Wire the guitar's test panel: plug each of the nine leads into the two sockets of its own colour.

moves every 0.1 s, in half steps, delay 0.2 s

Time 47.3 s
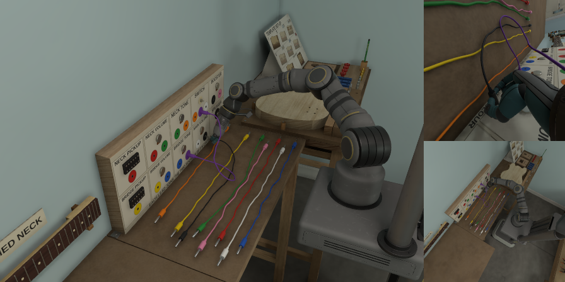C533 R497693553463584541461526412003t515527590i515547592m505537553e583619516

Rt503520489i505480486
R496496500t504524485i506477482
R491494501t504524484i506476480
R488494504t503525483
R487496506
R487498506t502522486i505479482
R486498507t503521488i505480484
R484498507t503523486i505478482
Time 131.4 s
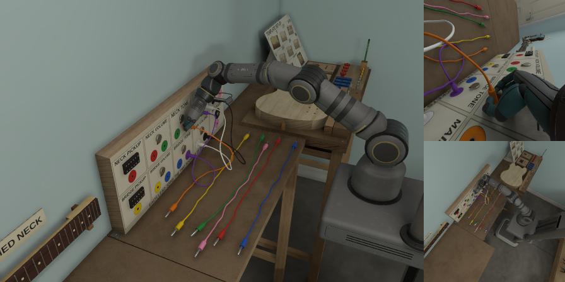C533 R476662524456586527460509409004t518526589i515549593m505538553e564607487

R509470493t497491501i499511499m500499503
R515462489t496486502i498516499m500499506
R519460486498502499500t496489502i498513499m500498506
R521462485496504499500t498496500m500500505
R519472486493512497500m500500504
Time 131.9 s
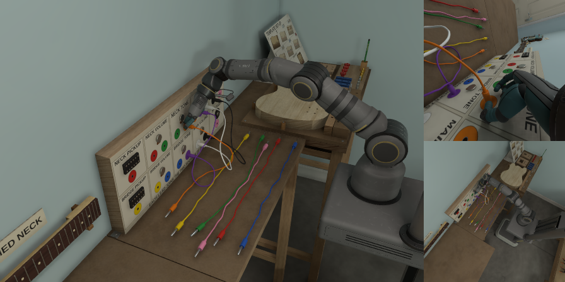C533 R477656522457586527460508409024t515513591i514563592m505536558e565603485

R515480484487518495500m500501503
R512488481480528492500
R510494474476534490500
R510500465474538490500m500500501
R509504456471538491500
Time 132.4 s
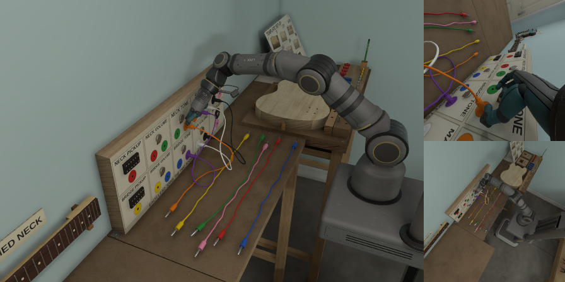C533 R480653518462589524450503413025t514514590i513565591m505537562e568598482

R507510451471538491500
R506514447470540490500
R502520441470540490500
R497524436470540490500
R492530434470538490500
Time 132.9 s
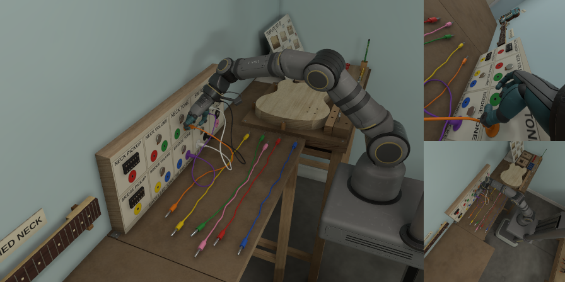C533 R482655508475596513426490433024t514514590i513565591m505537562e571592475

R486534432470538490500
R480538432470538490500
R475542432470538490500
R472546435470538490500
R472548440469538492500
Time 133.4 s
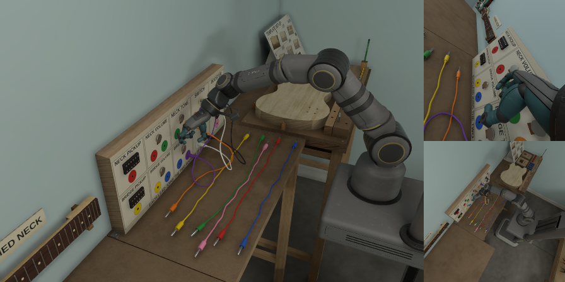C533 R479662493484599498410484458024t514514590i513565591m505537562e571591470

R477550445469538492500
R481550451469538492500
R486550460469538492500
R490550466469538492500
R495548474469538492500
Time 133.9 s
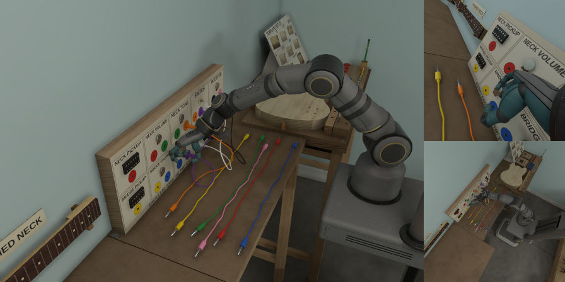C533 R475672481487597480402484487024t514514590i513565591m505537562e567594466

R499546480468540494500
R499544487468540494500
R498542488470540494500
R494540489471538493500
R491538490473536493500
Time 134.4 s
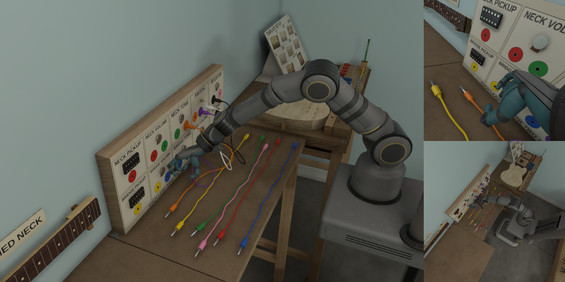C533 R474681476483591463402490518024t514514590i513565591m505537562e565596466

R488534493474532494500
R485530494478528496500
R481530493484520498500
R480528492490512498500
R485520494
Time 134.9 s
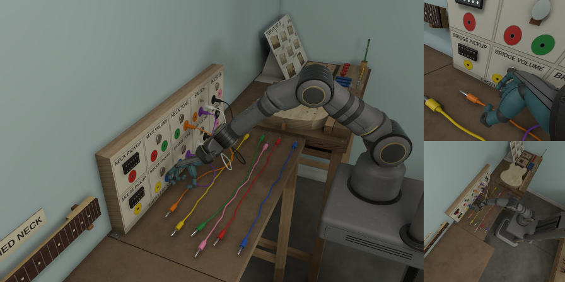C533 R471688474478585452408499540024t514514590i513565591m505537562e562600467

hold
hold
R500500500
R499500502
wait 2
R493512484500502500500t500504500i501495500
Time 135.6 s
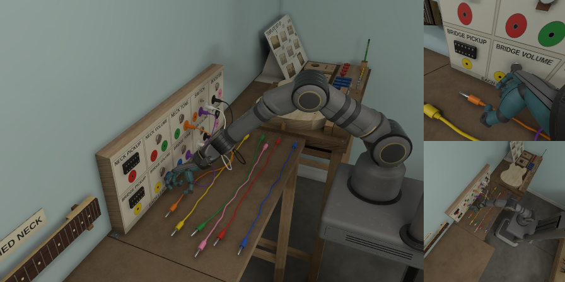C533 R469691473477584451409500542024t514514590i513565591m505537562e560603467

R487526469500504500500
R482542458500506500500
R482546458500506500500t500502500i500495500
R488544470500506500500t500502500i500495500
R493534480
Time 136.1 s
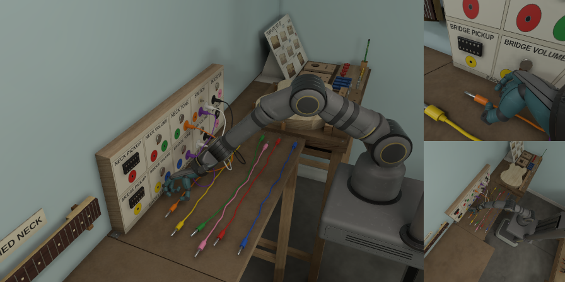C533 R466697467476584451410500544018t514518590i514560591m505537562e558606464

Rt500503500i500495500
R499508497t500504500i500495500
R500502500
Rt501504500i501495500
Rt501503500i501495500
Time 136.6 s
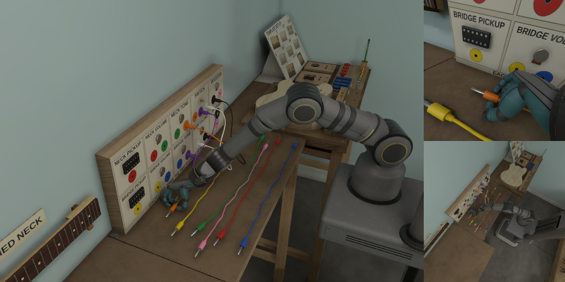C533 R465701465475584452411500546010t514522590i515552591m505537562e556609463

Rt500503500
Rt500503500i500495500
Rt500502499i500498499
Rt501508496i502492495m500500498
Rt502514493i503487491m500500497
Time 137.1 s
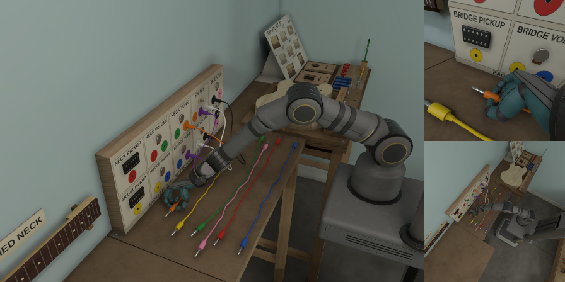C533 R465701465475584452411500546005t515525591i515548592m505537562e556609463

Rt502515492i503486490
Rt502516492i502485491m500500497
Rt502516492m500500497
hold
Ri503485490m500500497
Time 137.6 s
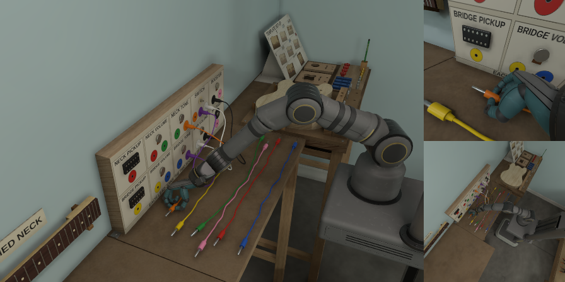C533 R465701465475584452411500546003t515526590i516547591m505537558e556609463

hold
hold
R501476503500502500500m500500498
R501456503500504500500
R504440506503514499500
R512438509503524497500m500501498
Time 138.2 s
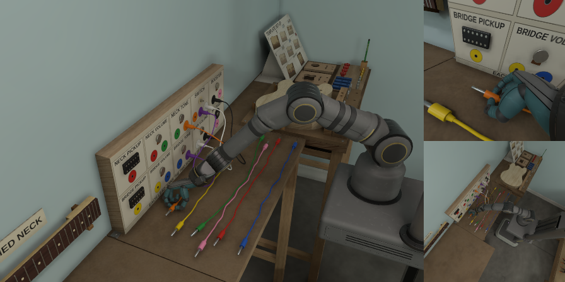C533 R465698465474584452411500547003t515526590i516547591m505537554e557607463

R521440517504534495500
R533440526507540494500
R544442541507544494500
R555442550509546493500
R566442561509548493500
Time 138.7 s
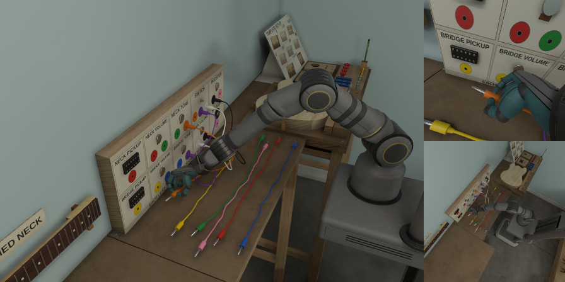C533 R469686469467586461424500565003t515526590i516547591m505538553e564597458

R575442566509548493500
R581444571510548496500
R589444574510546496500
R593444574512546496500e563464465
R598444573513546494500
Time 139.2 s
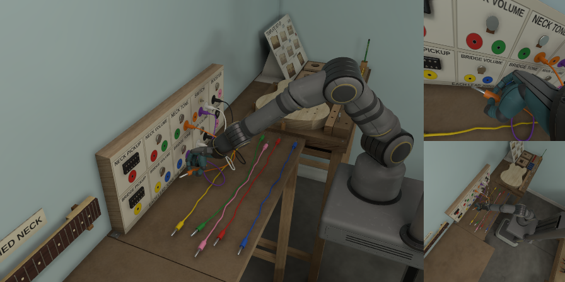C533 R484675482461590479449497586003t515526590i516547591m505538553e575587448

R599446576514548497500
R599448576514548497500
R589454579516548498500
R580458581515546500500
R561468585515546500500
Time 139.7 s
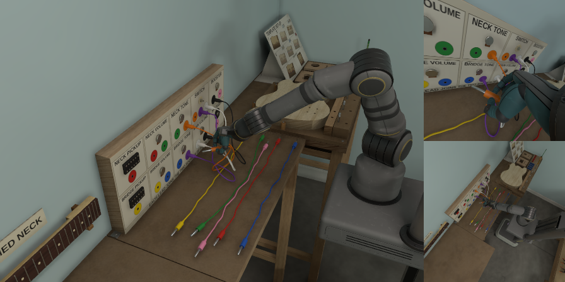C533 R503664498459591501479490597003t515527590i516547591m505538553e588581444

R541476587514546501500
R513486591516548502500
R489496592516546504500
R468504591513546505500
R453510587512546507500
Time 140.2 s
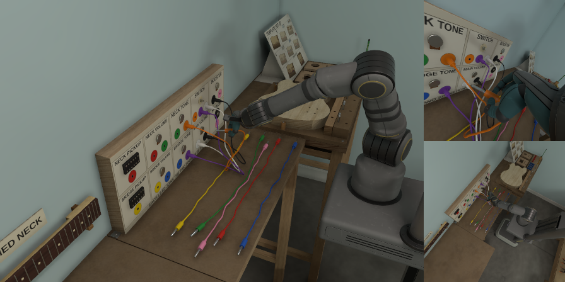C533 R511660514461590521508481598003t515527590i516547591m505538553e587582442

R444512575510544506500
R439512562510540508500
R443510546506530507500
R448506533
R466502521501508503500
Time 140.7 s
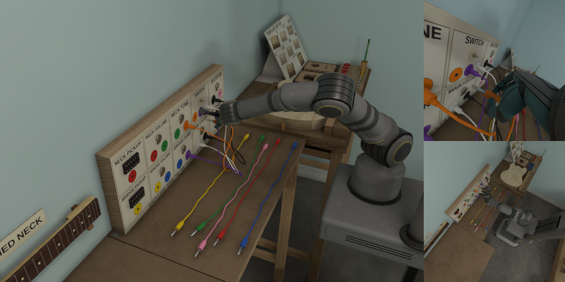C533 R501661530467586539539474589003t515527590i516547591m505538553e568596445

R482500512
hold
hold
hold
R495502507
R489506511
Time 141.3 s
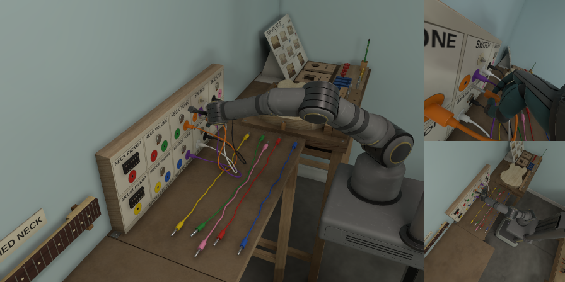C533 R495662534468585542544474586003t515527590i516547591m505538553e561602449

R487506512
R485502511
R486498507
R488498508
R488498508
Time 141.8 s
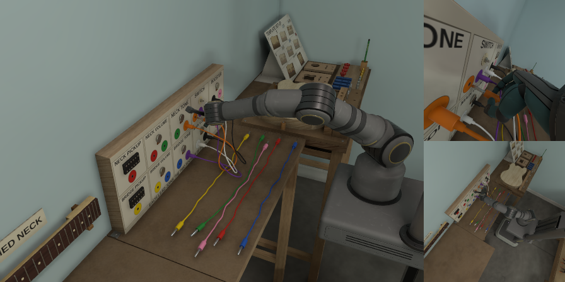C533 R493663536468585542544474586003t515527590i516547591m505538553e560604451

R489498506
hold
hold
hold
hold
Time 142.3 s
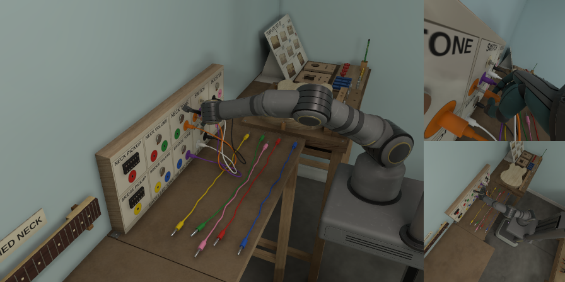C533 R491662536468585542544474586003t515527590i516547591m505538553e559605452

R497498501t503522488i505480484
R494496504t503523486i505479482
R490496504t504524485i506477481
R489496506503498503500t503521488i505480485
R489498506503498508500t503517491i504483488m500501499
R486498507504496510500t502513494i503486491
R484500507504496510500t503516492i504484489
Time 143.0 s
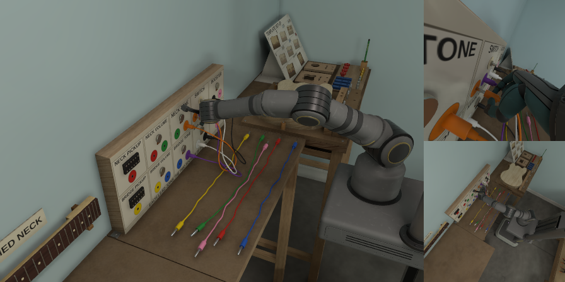C533 R490662537467584542544474586003t514527590i515547592m505538553e558606453

R484500509506496511500t503518490i504482487
R484500507505496509500t504521488i505480484m500499501
R484500507t504523486i505478482
R482500508t505524484i506477480
R478500511501498503500t505524485
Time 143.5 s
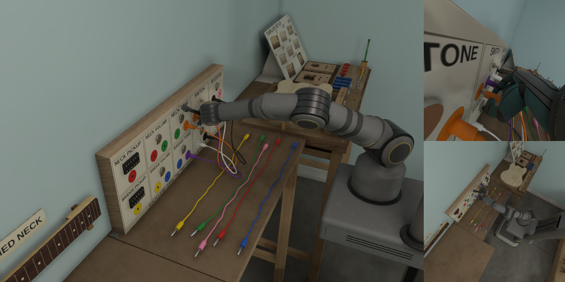C533 R488662538461581544544474586003t514527590i515547592m505538552e557608452

R478500511
R476500512t505524484i506477481
R476500512
R478500511
R478500511
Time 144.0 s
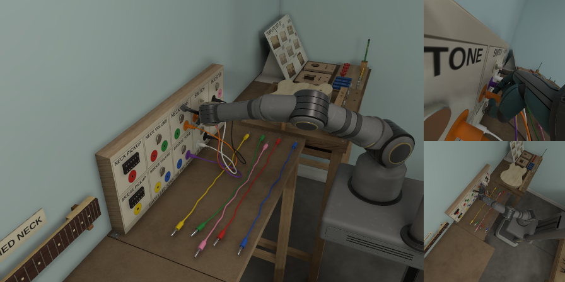C533 R485662539460580545544474586003t513527590i515547592m505538553e556609453

hold
hold
hold
hold
R491500505t504517491i504483489
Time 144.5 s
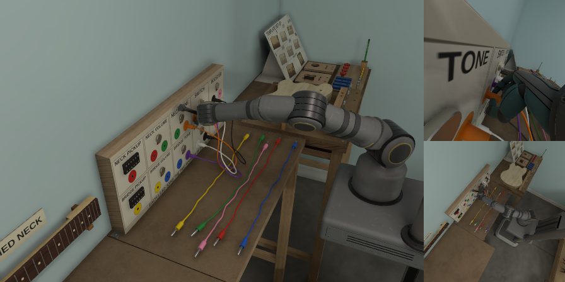C533 R484662539460580545544474586002t511527590i515547592m505538553e556610454

R499502502t501504498i501495498
R500500500t500499500i500501500
Rt500498500i500501500
R502494501t500497500i500501500
R503486497t500497500i500501500
R508474490t500493500i499508499m500499502
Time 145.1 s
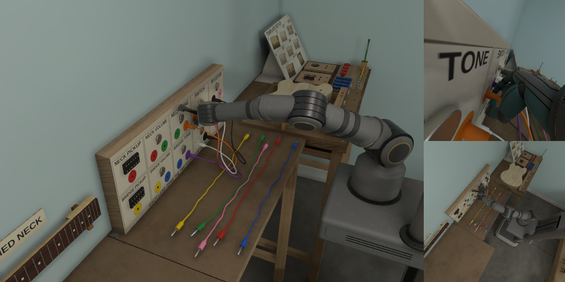C533 R484661539459580545543474586006t511525590i515549593m505538553e556609453

R512464485t501492500i499511498m500499506
R517460483498498499500t502496501i499508499m500498506
R520460482498494499500t502500501m500499506
R520464482496486499500m500500505
R518470481493478495500t501501500e541444495
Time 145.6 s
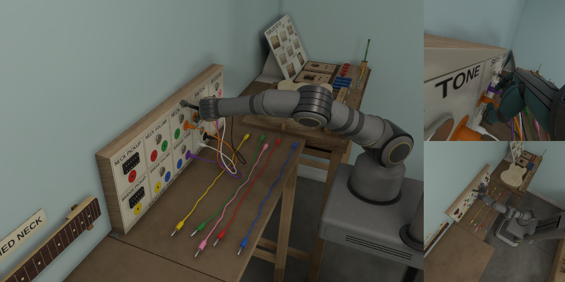C533 R487655536459580544542474587016t513519591i514559591m505536559e560604451

R517478479491468494500e549438502
R517482479490462494500e553438506
R520486478489458496500
R522488477489456496500
R527490474489454496500
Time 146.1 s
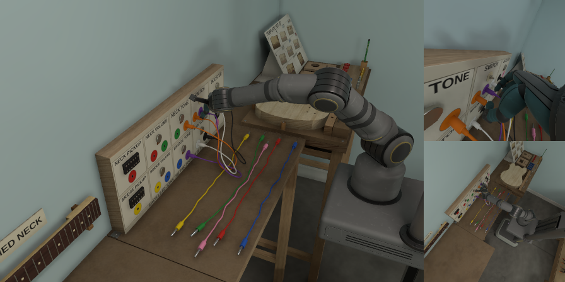C533 R490651532454583532525477594016t514520591i514559592m505536562e567595450

R531490471490454498500
R535490467492456499500
R536490465494458500500
R532492470496464500500
R525492475497470501500
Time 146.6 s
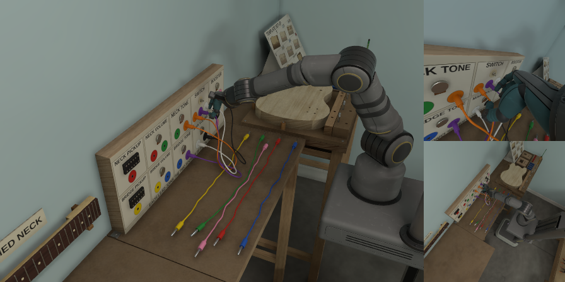C533 R496648524449585509491484598016t514520591i514559592m505536562e583582454

R518494481497478501500
R513494484499486502500
hold
hold
R502500501
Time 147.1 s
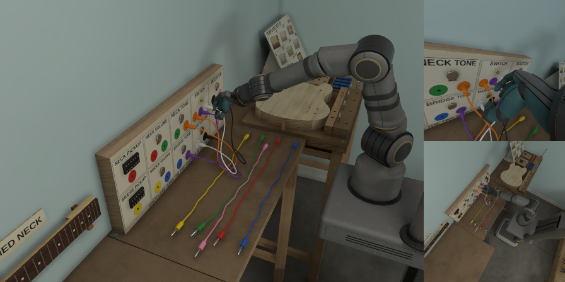C533 R500647520447585501476485596016t514520591i514559592m505536562e591578456

hold
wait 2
B496498500
B486493501
B475488501
B471486501
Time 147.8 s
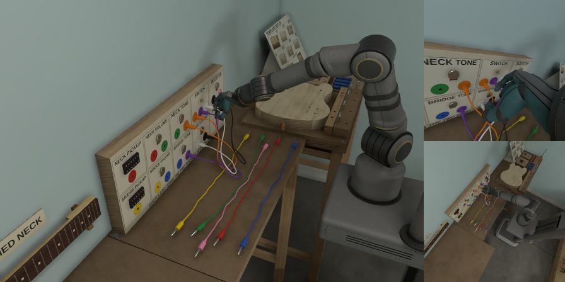C533 R500647520447585501476485596016t514520591i514559592m505536562e593578455

B477490501
hold
hold
hold
hold
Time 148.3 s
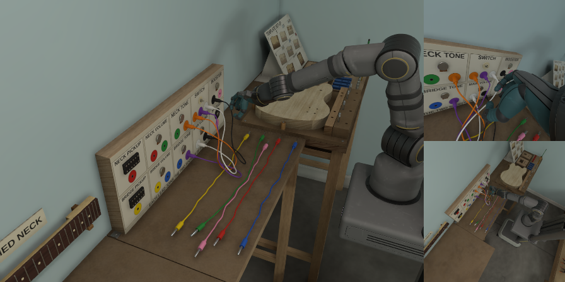C533 R513647519447585500476484596016t514520591i514559592m505536562e603578455

hold
hold
hold
R499490497t500495500i500505500
R501482492i499505500
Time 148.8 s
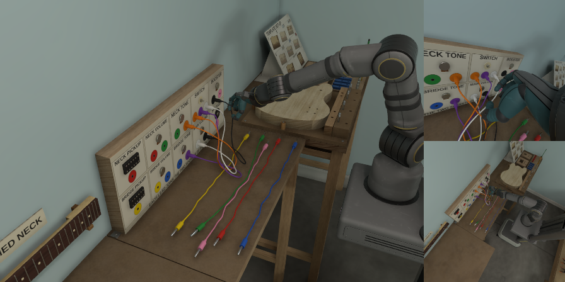C533 R512647519447585500476485596016t514520591i514559592m505536562e603578455

R500486483496496499500
R500496472493490497500
R501516455489482496500i500501500
R501532434484474496500
R502548413483468495500
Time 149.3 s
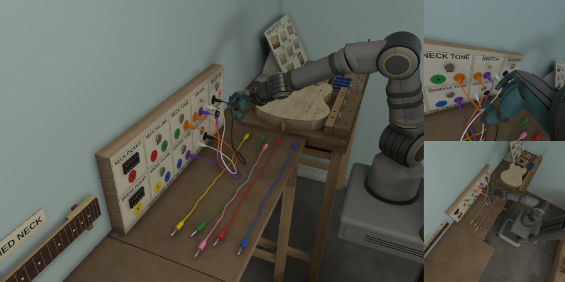C533 R512646515448586496472488595023t514515591i513564592m505536562e607576458

R504558398483462495500
R508564389484458496500
R509566385487456499500
R514566385491456501500
R515566381493456501500
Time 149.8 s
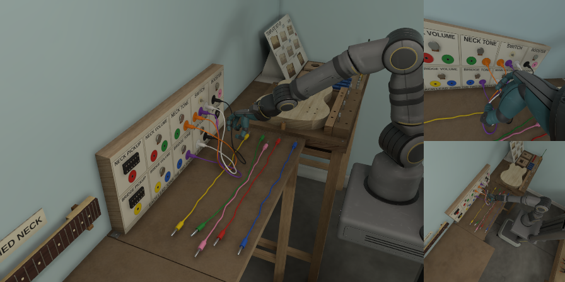C533 R513657494455585474448499585023t514515591i513564592m505536562e610575462

R518564380495456502500
R520562379497458501500
R522560380499462502500
R524560380501466503500
R526560381501472503500e471510476
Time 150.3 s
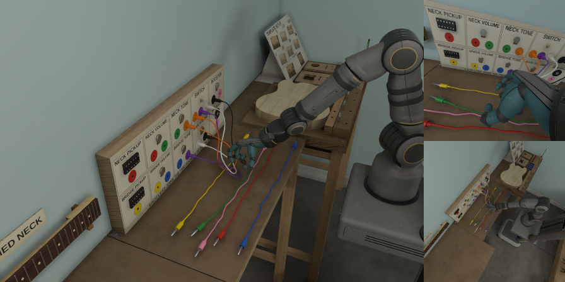C533 R516670469464584459425500566023t514515591i513564592m505536562e608576460

R525560383500474500500e469514470
R522562386500476500500e459518467
R517564393499476497500e452524459
R505566412499480497500e445530461
R496562434498486499500
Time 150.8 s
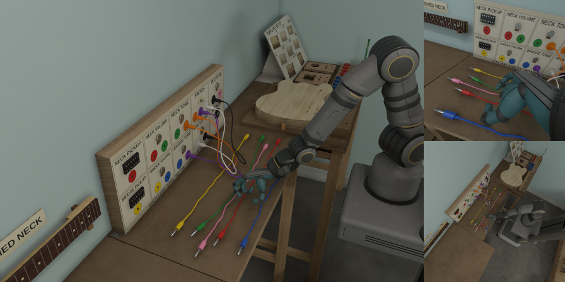C533 R521683445472584454414499551023t514515591i513564592m505536562e600579454

R494544461
R497524481500496500500
hold
hold
hold
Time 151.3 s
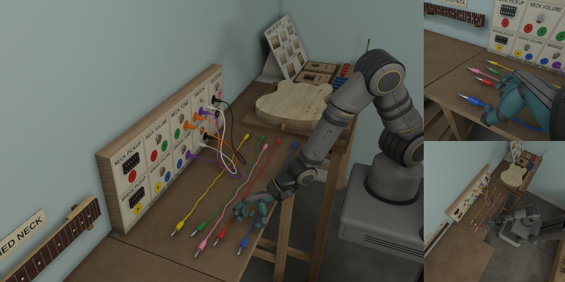C533 R521691436475584452411500546023t514515591i513564592m505536562e593584449

hold
hold
R499498504
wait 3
R493512486t500502500i500497500
R488526471498498499500t500505500i500495500
R483542461
